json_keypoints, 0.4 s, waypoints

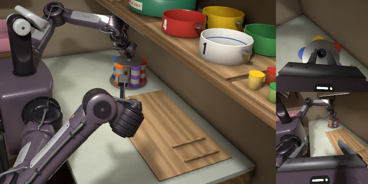R 254 -323 326, 21 91 -36, 98 -22 0, 110. L 624 339 166, 52 48 -71, 67 -74 -1, 31. Base. Camera -54 -1059 827, 41 77 -50, 90 -44 5
{"right": {"points": [229.2, -432.7, 369.3, 190.6, -309.1, 326.1, 317.4, -337.9, 326.4]}, "left": {"points": [561.5, 281.9, 250.7, 641.2, 320.5, 165.7, 606.9, 358.2, 166.1]}, "base": [0.0, 0.0, 0.000]}

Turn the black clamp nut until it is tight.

{"right": {"points": [228.5, -430.5, 370.3, 190.0, -307.0, 326.9, 316.8, -335.8, 327.3]}, "left": {"points": [541.5, 325.0, 249.6, 629.1, 318.1, 164.4, 619.7, 365.2, 164.4]}, "base": [0.1, -0.1, 0.000]}
